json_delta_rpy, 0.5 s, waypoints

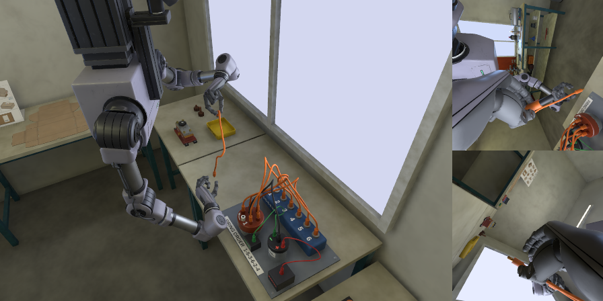R 242 62 1000, 37 93 7, -91 35 21, 29, tips 15 24 124, 22 69 125, 5 69 126, -11 40 66, -27 37 59. L 290 211 1274, 30 -70 -64, 92 39 0, 9, tips 14 -35 124, 22 -60 125, 5 -59 125, -12 -43 56, -28 -40 50. Base. Camera 369 -908 1983, -4 77 -64, 100 0 -6

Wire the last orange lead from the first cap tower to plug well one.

{"right": {"position": {"x": 13.4, "y": 32.9, "z": 12.3}, "rotation": {"roll": 1.0, "pitch": -0.6, "yaw": 4.7}, "thumb": {"thumb_x": 0.5, "thumb_y": 0.1, "thumb_z": -0.1}, "index": {"index_x": 0.2, "index_y": 0.7, "index_z": -0.5}, "middle": {"middle_x": 0.0, "middle_y": -0.1, "middle_z": -0.4}, "ring": {"ring_x": -0.3, "ring_y": 0.4, "ring_z": -0.7}, "little": {"little_x": -0.5, "little_y": -0.1, "little_z": 0.1}}, "left": {"position": {"x": 0.0, "y": 0.0, "z": 0.2}, "rotation": {"roll": -0.1, "pitch": 0.0, "yaw": 0.0}, "grip": 0.00, "thumb": {"thumb_x": 5.4, "thumb_y": -32.8, "thumb_z": -15.1}, "index": {"index_x": -2.0, "index_y": 19.1, "index_z": -8.1}, "middle": {"middle_x": 0.0, "middle_y": 15.0, "middle_z": -8.1}, "ring": {"ring_x": 0.1, "ring_y": 0.0, "ring_z": -0.1}, "little": {"little_x": 0.3, "little_y": 0.3, "little_z": 0.2}}, "base": {"forward": 0.0, "left": -0.1, "turn_left": 0.0}}
